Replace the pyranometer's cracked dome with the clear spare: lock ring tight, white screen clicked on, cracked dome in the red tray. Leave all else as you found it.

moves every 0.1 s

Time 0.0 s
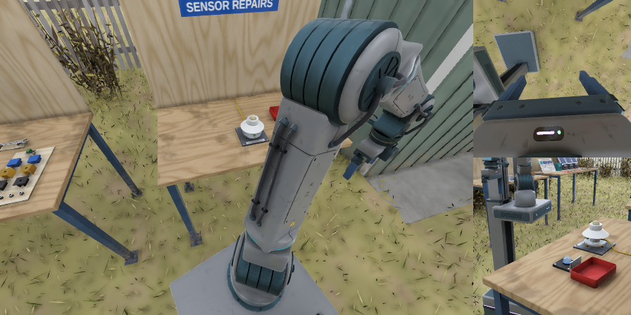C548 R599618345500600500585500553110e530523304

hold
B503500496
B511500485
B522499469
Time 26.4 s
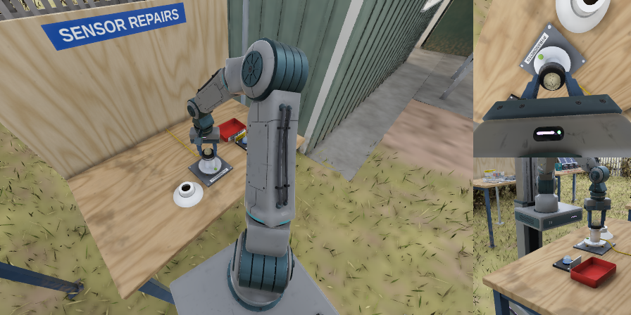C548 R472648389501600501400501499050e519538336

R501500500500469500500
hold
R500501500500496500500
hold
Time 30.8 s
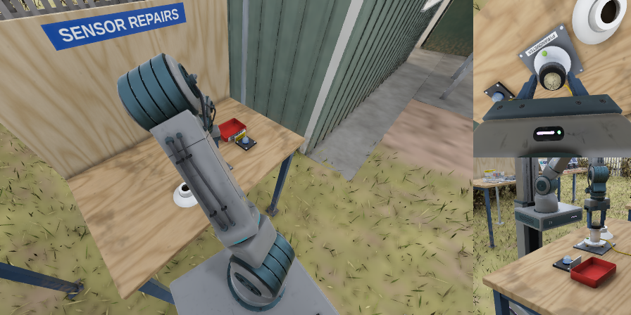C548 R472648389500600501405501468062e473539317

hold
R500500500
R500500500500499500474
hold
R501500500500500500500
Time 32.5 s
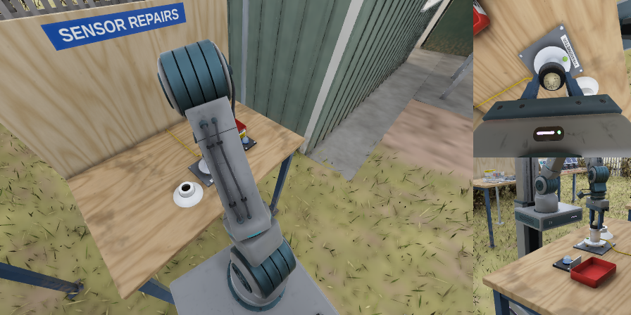C548 R472648389500600501533501405050e487535322

R501500500500439499500
R501500499500440499500
R501500499500440499500
R501500499499439499500
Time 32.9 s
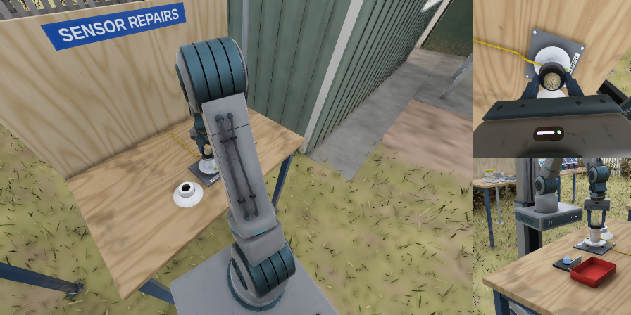C548 R472648389500600501592500461050e493534324

R501500499500439499500
R501500499500439499500
R501500499500439499500
R501500499500439499500
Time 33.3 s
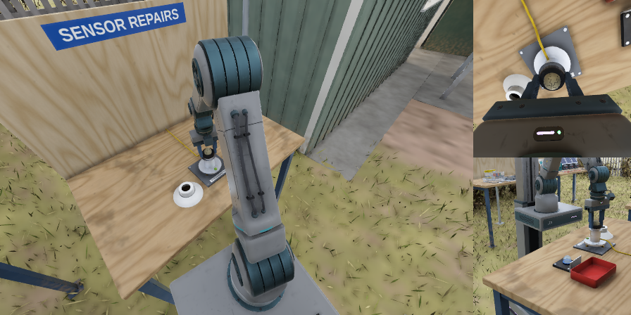C548 R472648389500600501591500542050e498534326

R501500499500440499500
R501500499500440499500
R501500499500439499500
R501500499500439499500
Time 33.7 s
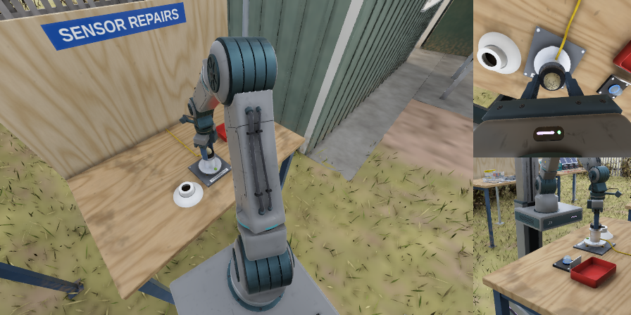C548 R472648389500600500530500596050e504534329

R501500499501439499500
R501500499501439499500
R501500500500439500500
R501500500500440500500
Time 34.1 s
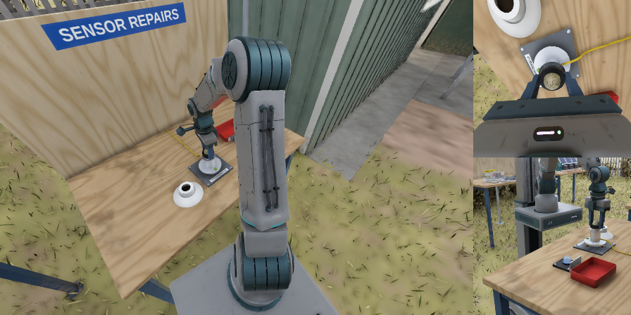C548 R472648389500600500440500580050e510535332

R501500500501440500500
R501499500500439500500
R501498500500439500500
R501498500500441500500
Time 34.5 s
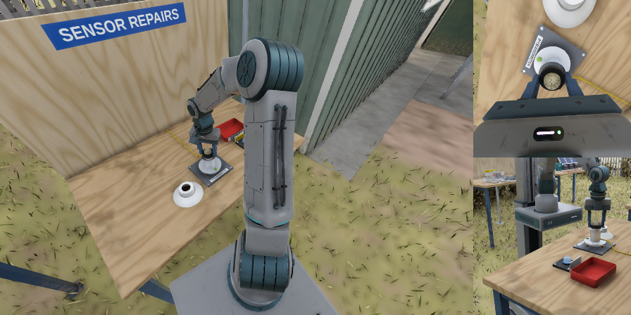C548 R472648389501600501400501509050e516537334

R501497500500450500500
R501497500500461500500
R500496500500478500500
R500498500500491500500
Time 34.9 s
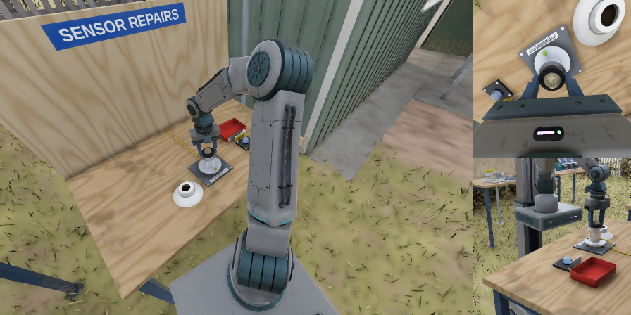C548 R472647389501600501407501464050e521538336

hold
hold
R500492499
R500484500
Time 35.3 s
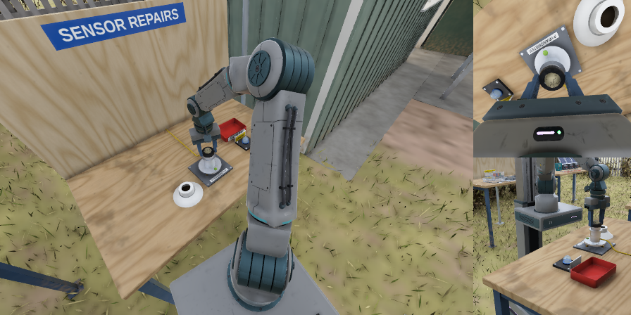C548 R472645389501600501407501463050e521538336

R500477500
R501476500500502500500
R506472502500508500500
R513469504500516500500
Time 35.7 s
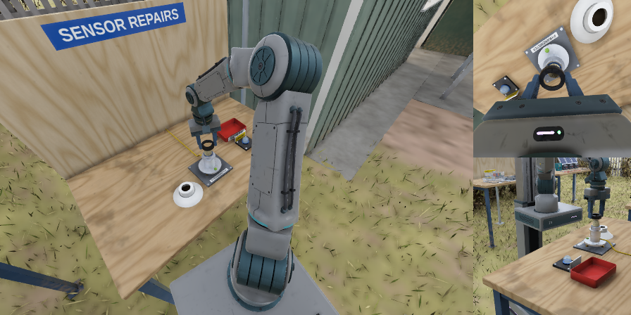C548 R473635390501600501405501470050e522535331

R526478507500527500500
R539492511500535500500
R546504513500540500500
R548508514500542500500
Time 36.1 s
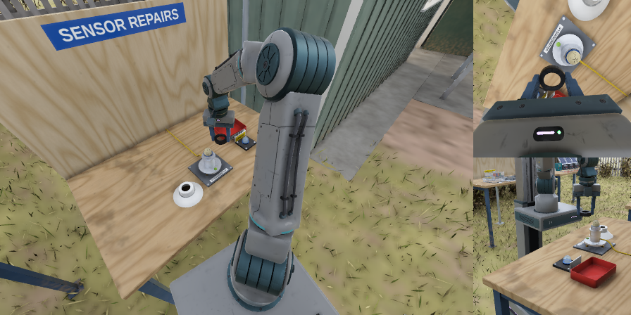C548 R488632394501600501402500518050e524532326

R547511513500543500500
R545515513500542500500e511504505
R537526510500542500500
R528537508500542500500
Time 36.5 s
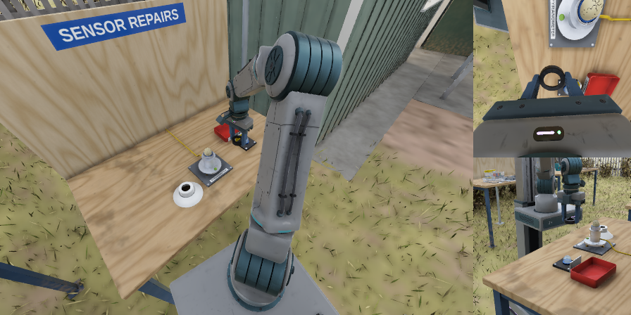C548 R505640399500600500428500570050e528533328

R515545504500542500500
R506548501500540499500
R501547500500531499500
R500543500500520500500
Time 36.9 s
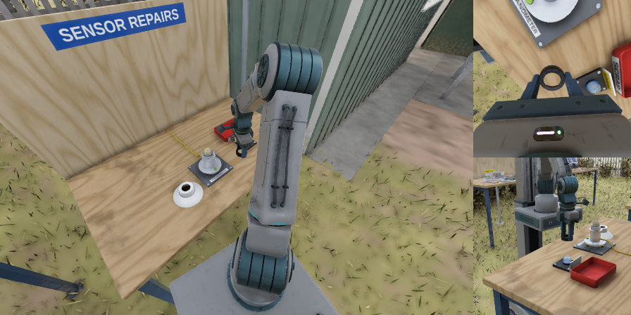C548 R508658400501600500470500595050e526539337

R500533500500510500500
R500522499
R500511499
hold
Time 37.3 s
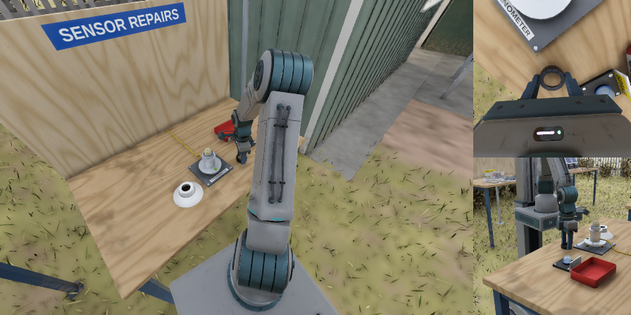C548 R508667399501600500475500597050e524543342

R500500500
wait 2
R500506500
R500513500
R500516500
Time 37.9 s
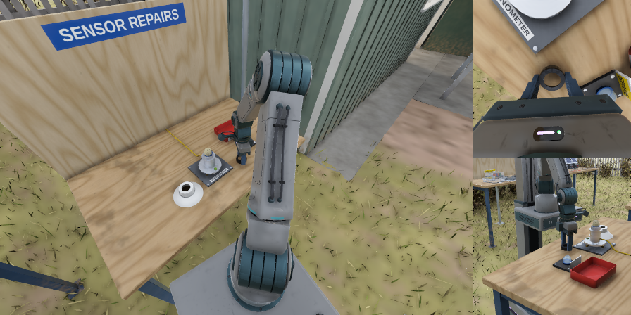C548 R508669399501600500475500597050e524545344

R500512500500500500518
R500506500
hold
hold
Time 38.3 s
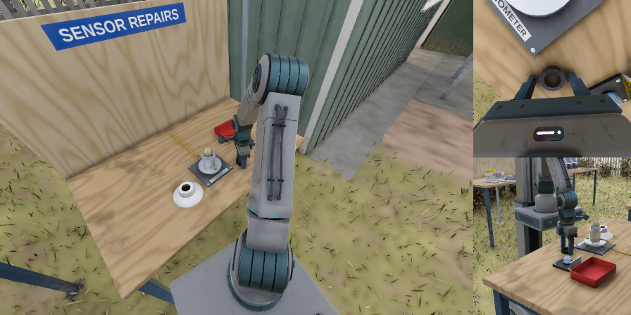C548 R508672399501600500475500597068e524546345

R500500500
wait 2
R500490500
R500478500500501500500
R500463500501505500500
R500454500500511500495
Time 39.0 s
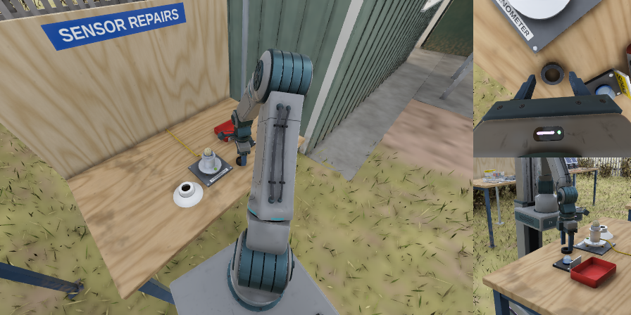C548 R508667399501600500476500597068e524542341

R497447499500521500500
R493446498500530500491
R482450495500534500500
R472457492500535500496
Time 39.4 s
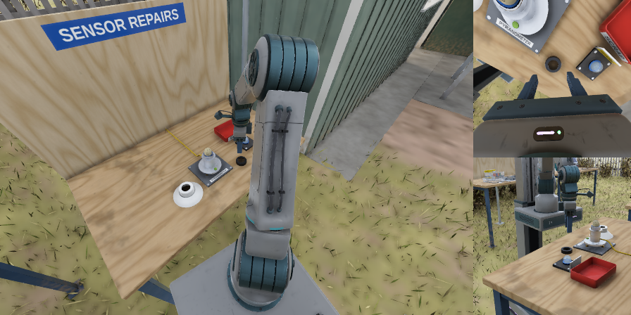C548 R505644399501600501514499599059e520533329

R460468490500536501500
R453477488500536501496
R450484486499535500500
R450489487499532500500
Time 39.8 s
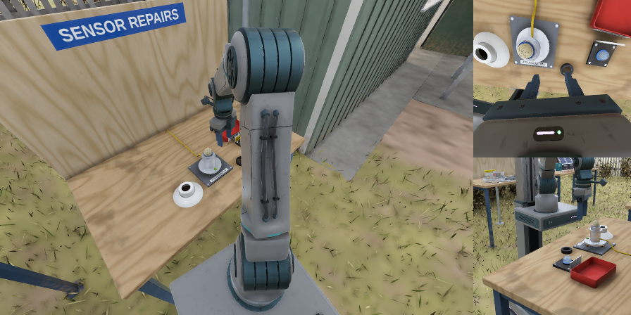C548 R487633394500600501559499581051e511529322

R456496488499523500500
R464502491500514500500
R478508494
R489510497
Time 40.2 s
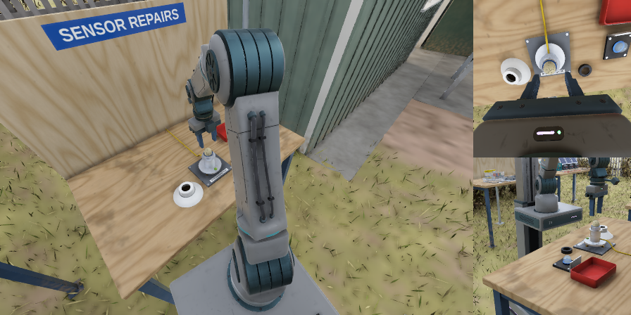C548 R473633390501600501576499565051e505530321

R497508499500500501500
hold
hold
hold
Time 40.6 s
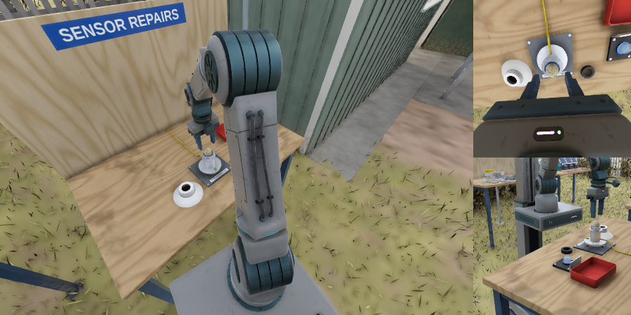C548 R472635390500600501576500565051e504530322

hold
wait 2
R500509500
R501518499
R501522499
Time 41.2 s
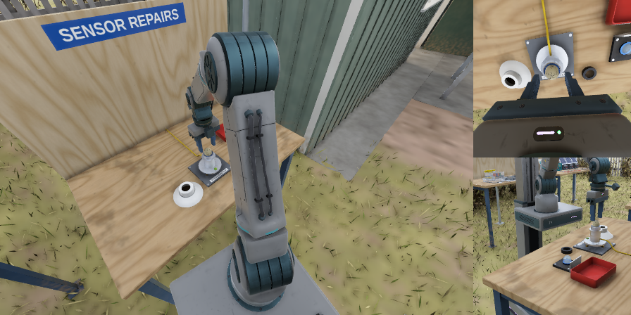C548 R472640389500600501576500565051e504531323

R500518500
R500514500
R500512500
hold
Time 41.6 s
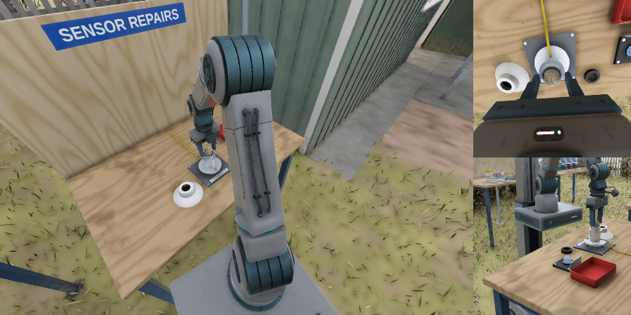C548 R472645389500600501576500565051e503533326

hold
R500500500
R500500500500500499476
hold
hold
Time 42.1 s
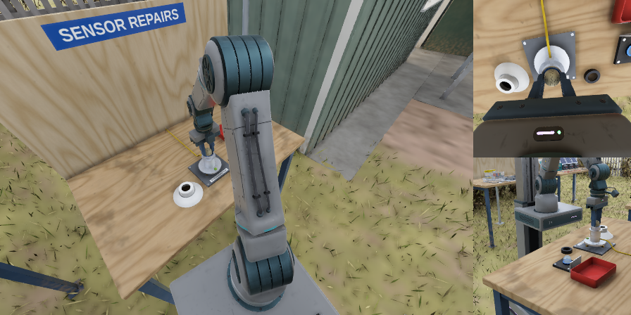C548 R472645389501600501576499565030e502533327

hold
hold
R500500500499500500497
hold
hold
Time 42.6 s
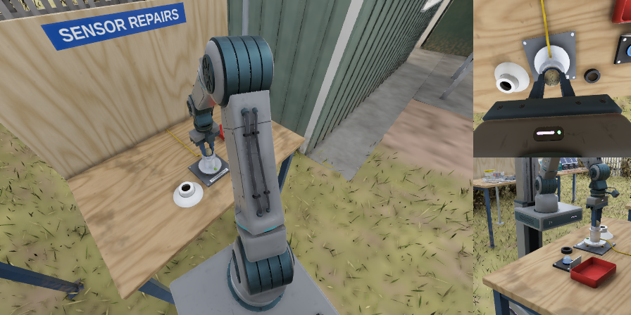C548 R472645389501600500576499565029e502533327

hold
R500493500
R500486501
R502477505
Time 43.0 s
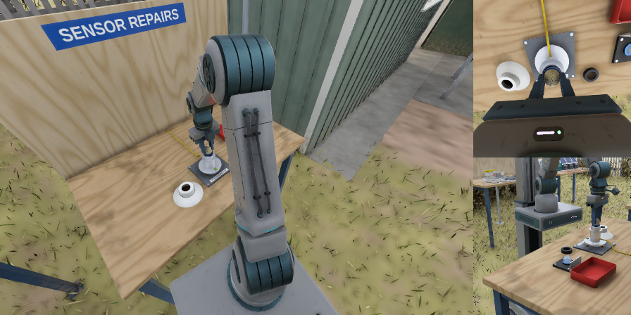C548 R472642390501600500576499565029e503533326

R504476511
R508484525
R512496538
R516507549
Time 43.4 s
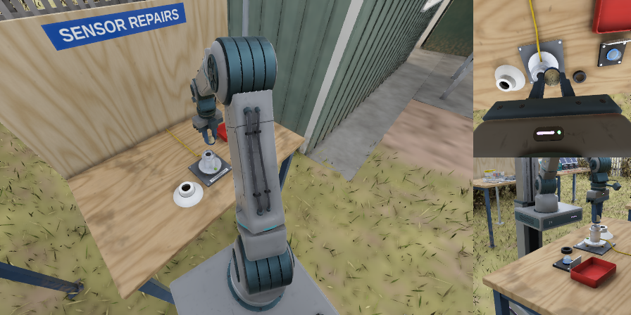C548 R476637401501600500576499565029e504534329

R518512553
R518514554501500501500
R518514554
R519513553
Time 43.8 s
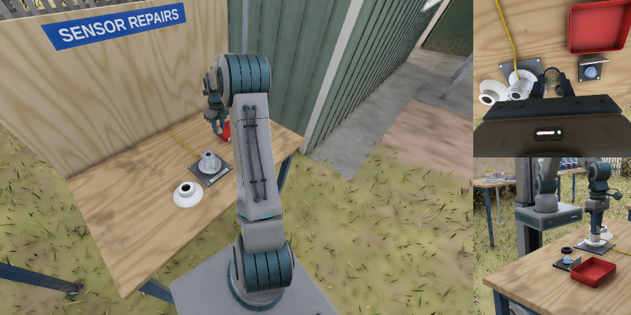C548 R483642422500600500576500565029e505545344

R519513553
R518515553
R517517551
R514520543
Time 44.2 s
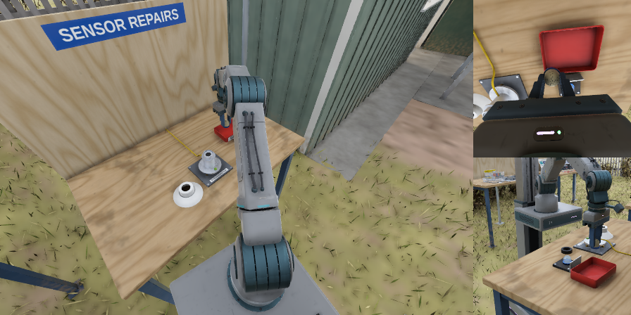C548 R490648443500600500576500565029e507563358

R511521533
R507520520
R503516510
R501509503
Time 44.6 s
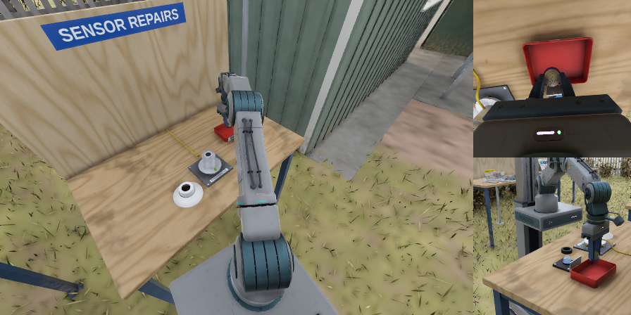C548 R492655450500600500576500565029e507576366

hold
hold
hold
hold
R500508498
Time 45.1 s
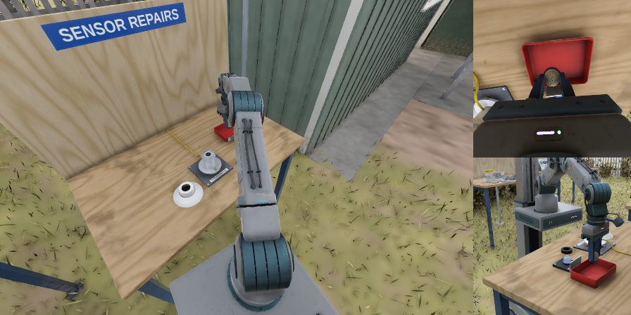C548 R492656450500600501576499565029e507577366

R500516496
R500522497
R500522498
R500519499
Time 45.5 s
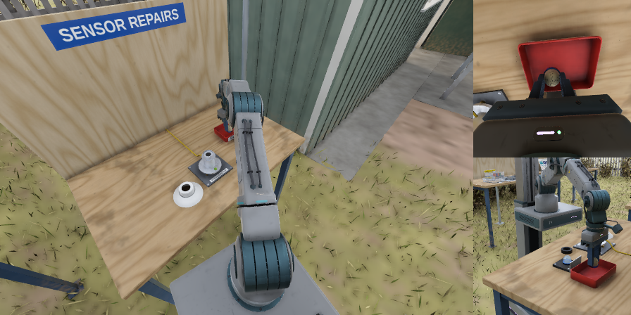C548 R492663449500600501576499565029e507578366

R500514499
R500510500
R500508500500500500515
R500505500
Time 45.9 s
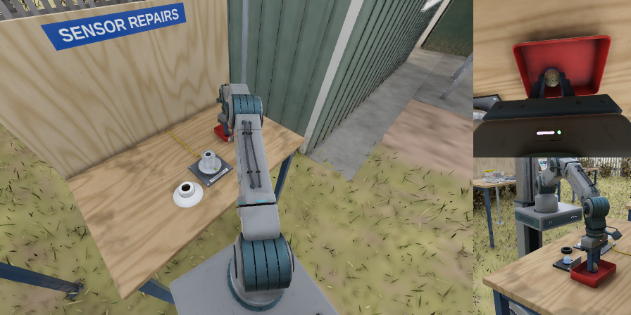C548 R492668449500600501576499565032e507580367

hold
hold
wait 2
R500489500
R501476500
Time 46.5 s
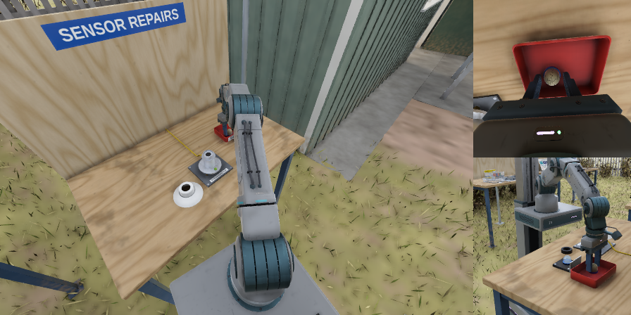C548 R492668449500600500576500565044e507580367

R502461499
R506455495500499500505
R516459486500498500500
R527468476500497500504e521459479
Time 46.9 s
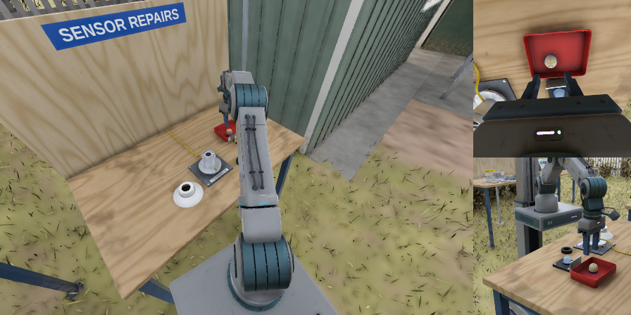C548 R495652447500600501575499566049e509570363

R537481468500496500500
R540493466500496500500
R534508471499497500500
R524518478499498500500
